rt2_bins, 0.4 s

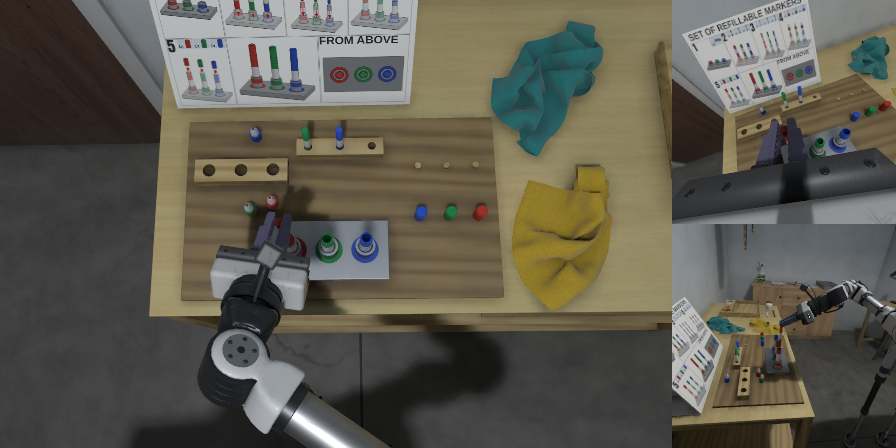R 752 -95 239, 81 -15 -56, -18 -98 0, 10. Base. Camera 573 -183 1001, 23 1 -97, -3 -100 -2

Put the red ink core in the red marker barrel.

0 127 129 123 128 128 128 255 128 128 128
